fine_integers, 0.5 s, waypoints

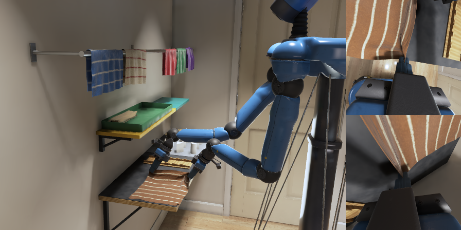R 700 -59 805, 45 29 -85, 14 91 38, 2. L 484 -51 805, 52 -18 -84, -1 -98 20, 2. Base. Camera 213 1439 1468, 24 -95 -22, -97 -25 2
70032,-5941,80519,3093,26472,4889,197,48359,-5075,80495,28293,635,7939,196,0,0,0

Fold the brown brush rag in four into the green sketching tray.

70052,-8867,80622,3475,26540,4700,0,48267,-8016,80534,27944,749,7999,28,2,1,0
